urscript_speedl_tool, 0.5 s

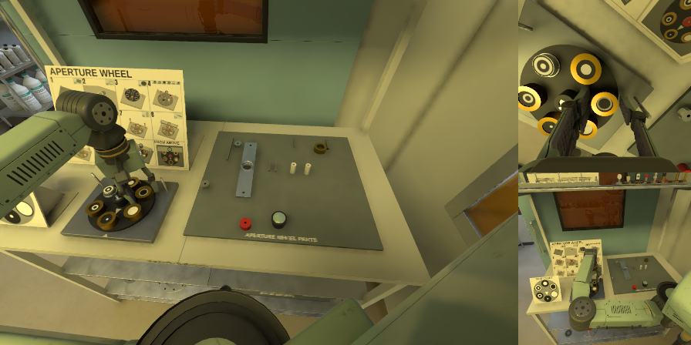R -322 459 354, 0 100 0, 88 0 48, 49. Base. Camera 1310, 0 74 67, 100 0 0

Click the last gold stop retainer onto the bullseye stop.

speedl(in_tool([-0.001, 0.004, -0.065, 0.00, 0.00, 0.00]), a=5)
rq_move(149)
set_base([0.000, 0.000, 0.000])
